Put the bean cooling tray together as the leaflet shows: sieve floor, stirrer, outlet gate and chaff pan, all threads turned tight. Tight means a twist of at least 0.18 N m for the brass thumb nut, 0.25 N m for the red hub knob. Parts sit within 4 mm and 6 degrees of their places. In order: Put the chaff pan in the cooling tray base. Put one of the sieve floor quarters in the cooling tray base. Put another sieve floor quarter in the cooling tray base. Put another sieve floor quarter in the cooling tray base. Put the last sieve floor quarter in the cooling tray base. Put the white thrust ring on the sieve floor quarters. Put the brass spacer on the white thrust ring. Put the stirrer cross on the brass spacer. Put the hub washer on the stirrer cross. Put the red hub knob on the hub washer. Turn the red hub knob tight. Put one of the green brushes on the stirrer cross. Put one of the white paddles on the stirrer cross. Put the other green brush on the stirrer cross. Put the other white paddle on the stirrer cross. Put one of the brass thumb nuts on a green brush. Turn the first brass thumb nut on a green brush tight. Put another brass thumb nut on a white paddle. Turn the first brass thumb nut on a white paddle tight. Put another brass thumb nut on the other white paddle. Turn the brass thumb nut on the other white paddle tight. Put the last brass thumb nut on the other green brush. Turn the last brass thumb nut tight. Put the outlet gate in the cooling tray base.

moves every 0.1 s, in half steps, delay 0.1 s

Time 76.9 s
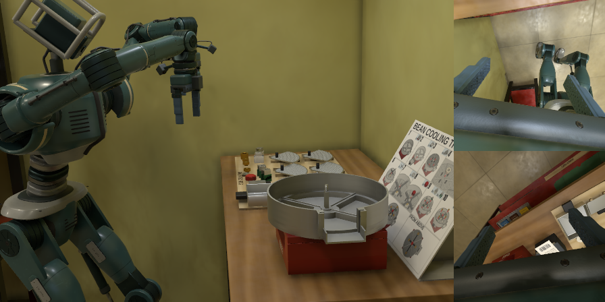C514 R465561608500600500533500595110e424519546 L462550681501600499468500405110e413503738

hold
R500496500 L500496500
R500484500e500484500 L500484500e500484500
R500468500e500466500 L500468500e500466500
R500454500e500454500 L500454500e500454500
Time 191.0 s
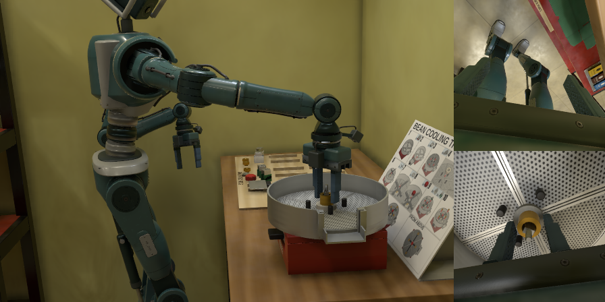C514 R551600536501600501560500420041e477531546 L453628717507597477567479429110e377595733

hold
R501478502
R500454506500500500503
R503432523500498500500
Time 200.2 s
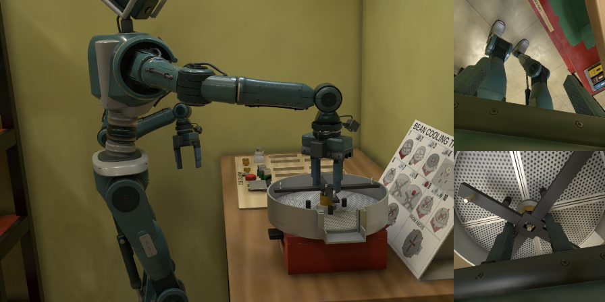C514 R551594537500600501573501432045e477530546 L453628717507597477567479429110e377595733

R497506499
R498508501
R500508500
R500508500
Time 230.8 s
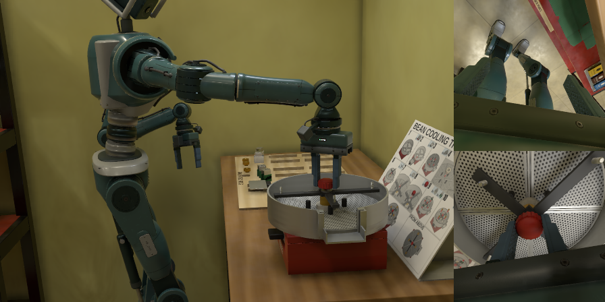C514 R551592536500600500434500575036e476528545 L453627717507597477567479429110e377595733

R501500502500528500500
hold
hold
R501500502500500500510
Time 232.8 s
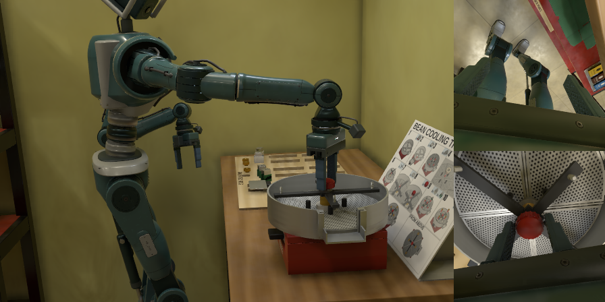C514 R551592537500600500461500408045e476528545 L453628717507597477567479429110e377595733

R500500500501384502500
R500500500500384500500
R500500500502382499500
R500500500503382501500
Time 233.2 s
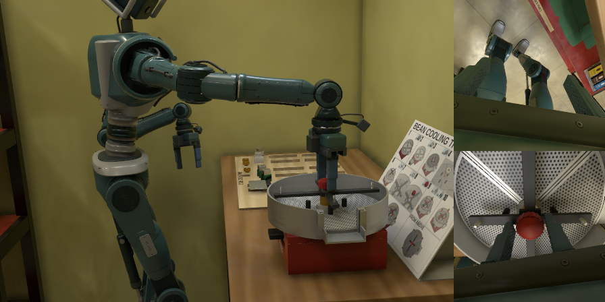C514 R551592537500600500543500410045e476529545 L453628717507597477567479429110e377595733

R500500500501382502500
R500500500500384500500
R500500500500382500500e499492498
R500500500500392500481
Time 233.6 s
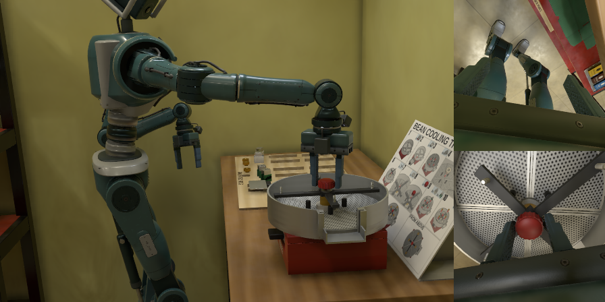C514 R551592537500600500596500473045e477528546 L453628717507597477567479429110e377595733

R500500500502430499500
hold
R502500499500496500500
R502500499500508500500
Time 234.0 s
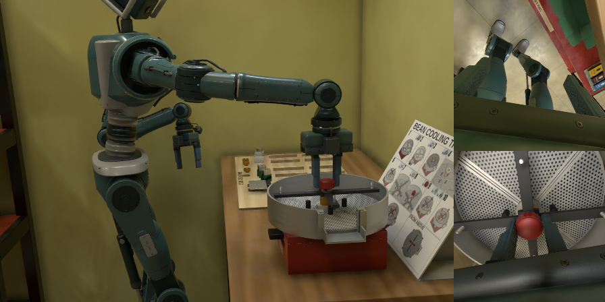C514 R551592537500600500599500515036e476528546 L453628717507597477567479429110e377595733

R502500499500548500500
R502500499498590501500
R500500500498612501500
R500500500500618500500
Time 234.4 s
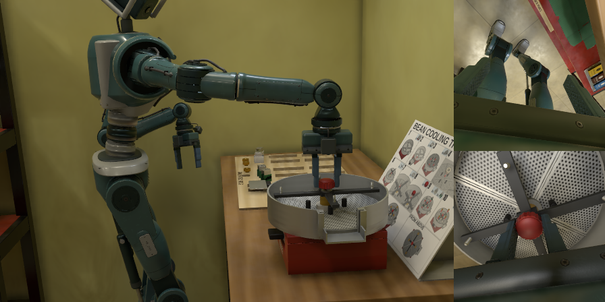C514 R551592537500600500596500473036e477528546 L453628717507597477567479429110e377595733

R500500500498618501500
R500500500498618501500
R500500500498618501500
R500500500498618501500
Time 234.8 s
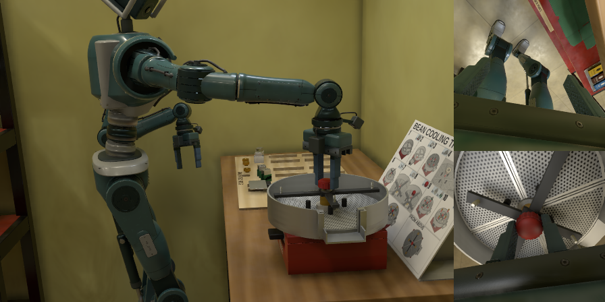C514 R551592536500600501533501405036e477528546 L453628717507597477567479429110e377595733

R500500500497618499500
R500500500498618501500
R498500501498618501500
R498500501498616501500
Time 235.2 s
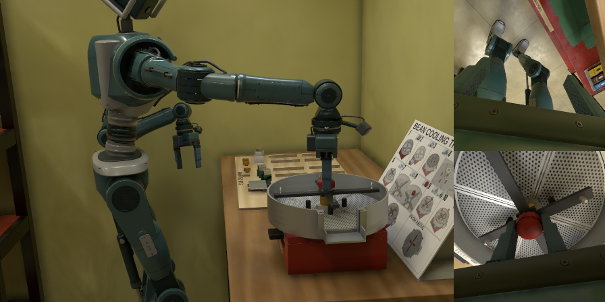C514 R551592536500600501451501413036e476529546 L453628717507597477567479429110e377595733

R498500501498618501500
R499500503498618501500e502496499
R501500502498616501500
R501500502499616503500
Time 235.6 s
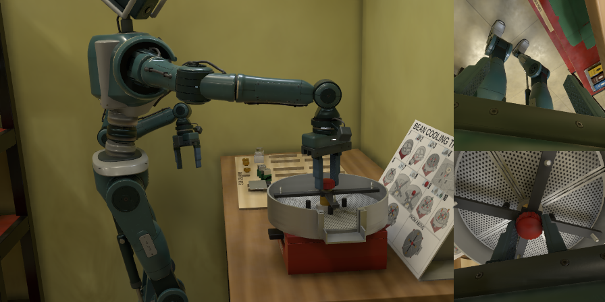C514 R551592536501600501402501480036e476528545 L453627717507597477567479429110e377595733

R501500502499618503500
R501500502499618503500
R501500502499616503500
R501500502500608500500
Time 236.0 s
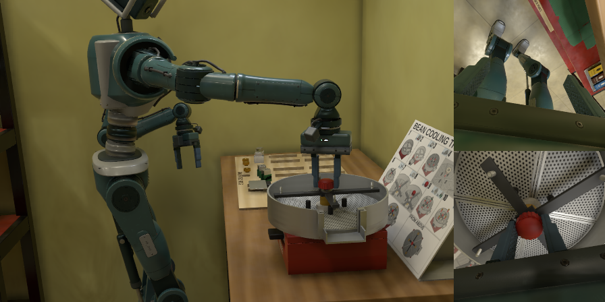C514 R551592536500600500414500552036e476529545 L453627717507597477567479429110e377595733

R501500502500570500500
R503500501500528500500
hold
hold
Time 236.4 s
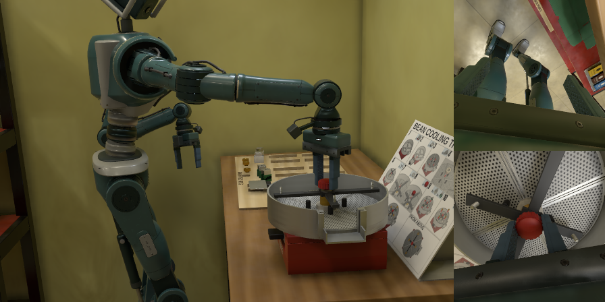C514 R551592536500600500443500582036e476529545 L453627717507597477567479429110e377595733

R503500501500500500510
R503500501500498500509
hold
hold
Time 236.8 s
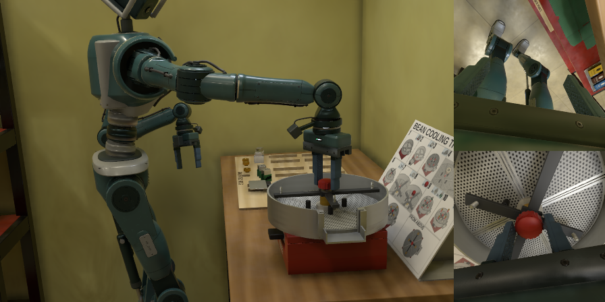C514 R551592537500600500443500582045e477529546 L453628717507597477567479429110e377595733

R498500501500492500500
R500500500500454500500
R500500500500410500500
R500500500501388502500e503494501
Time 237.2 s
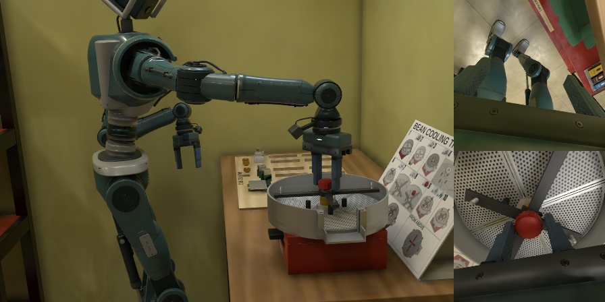C514 R551592537500600500419500559045e476529546 L453628717507597477567479429110e377595733

R500500500501384502500
R500500500500382500500
R500502500500382500500
R499500498500382500500
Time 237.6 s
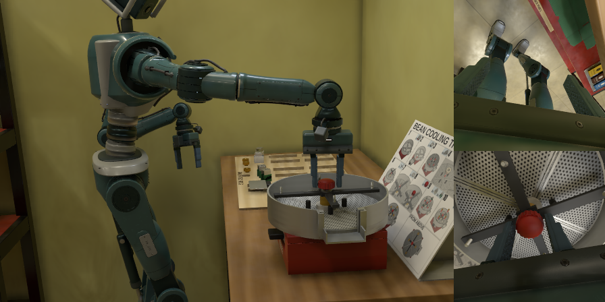C514 R551592537500600500402500479045e477528546 L453628717507597477567479429110e377595733

R500500500502384499500
R500500500502384499500
R500500500500382500500
R500500500500382500500
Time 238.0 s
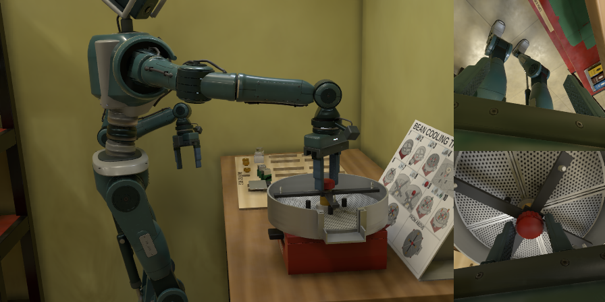C514 R551592536500600500451500413045e476528545 L453628717507597477567479429110e377595733

R500500500501382502500
R500500500501384502500
R500500500500384500500
R500500500500384500500
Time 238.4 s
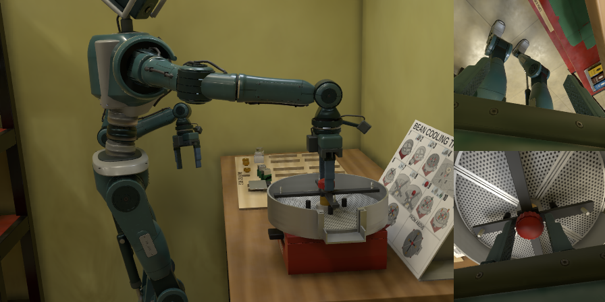C514 R551592537499600500523500403045e477529546 L453628717507597477567479429110e377595733

R500500500500384500500
R500500500503382501500
R500500500503382501500e500494500
R500500500500382500500
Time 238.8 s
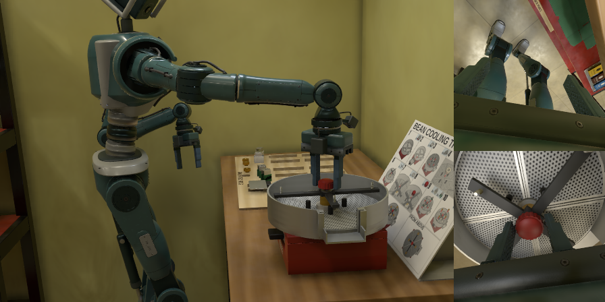C514 R551592536500600501588501453045e477529546 L453628717507597477567479429110e377595733

R500500500500390500481
R500500500500430500500
hold
R500500500500496500500
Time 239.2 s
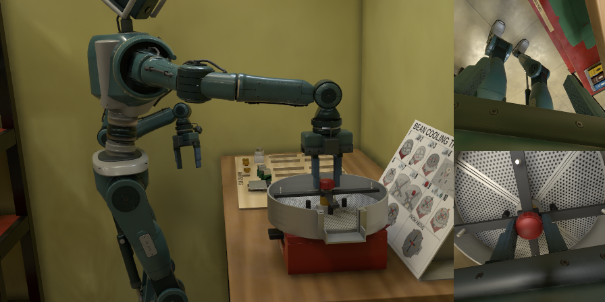C514 R551592537500600500599500514037e476528546 L453628717507597477567479429110e377595733

R500500500500508500500
R500500500500548500500
R500500500500590500500
R500500500500612500500
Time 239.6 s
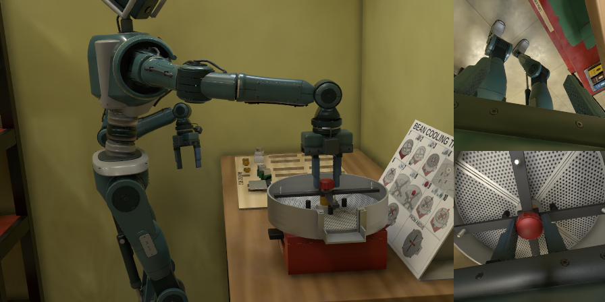C514 R551592537500600500600500492036e477528546 L453628717507597477567479429110e377595733

R500500500499616498500
R500500500497618499500
R500500500497618499500
R500500500497616499500
